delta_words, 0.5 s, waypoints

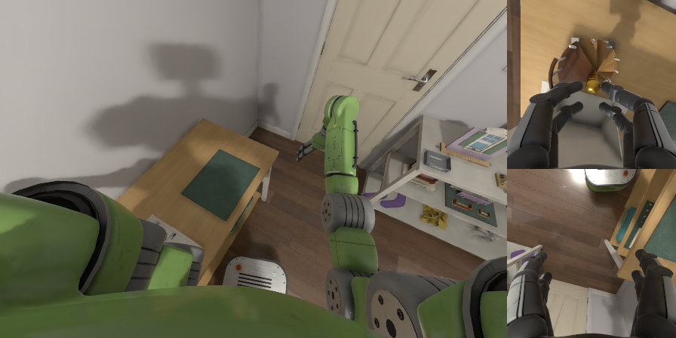R 266 596 429, 0 100 0, -99 0 17, 126, tips 18 -74 147, 18 74 147, -18 74 147, -18 -74 147. L -625 644 61, 4 100 0, 22 -1 98, 26, tips 18 21 147, 18 -21 147, -18 -21 147, -18 20 147. Base. Camera 873, 0 85 53, 100 0 0

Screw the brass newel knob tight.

R right 0 L left 6 up 2 away 16 ccw 60 tipright 2 close 1t500500500i500500500m500500500r500500500 B500500500
